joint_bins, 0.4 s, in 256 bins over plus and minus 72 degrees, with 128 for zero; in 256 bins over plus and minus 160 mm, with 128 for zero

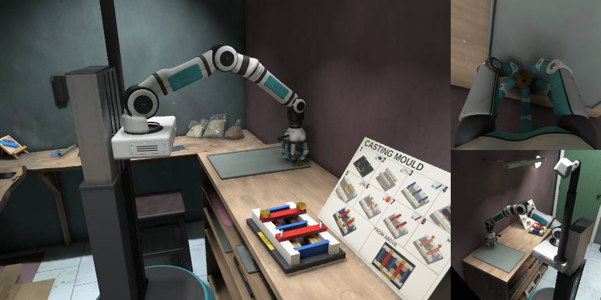R joints -18 61 67 0 52 -50, 701 204 27, 0 0 -100, 38 92 0, 39, tips 0 -28 146, 26 -8 147, 16 23 146, -16 22 147, -26 -8 147. Torso joints 713. Base. Camera 295 -1234 584, 6 94 -33, 100 -7 -3

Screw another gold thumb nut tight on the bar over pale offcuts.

128 130 125 128 129 128 62 128 128 128 128 128 128 128 128 128 128 128 128 128 128 128 128 128 128 128
